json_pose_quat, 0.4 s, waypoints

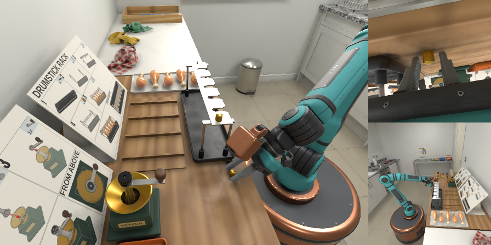R 534 107 879, 71 -9 -70, 13 99 0, 32. Camera 798 410 1394, -25 -71 -65, -95 33 1
{"arm": {"position": [0.534, 0.107, 0.879], "rotation": [0.388, 0.058, 0.919, -0.024], "gripper": 0.032}}

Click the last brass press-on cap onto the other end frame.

{"arm": {"position": [0.534, 0.107, 0.878], "gripper": 0.000}}
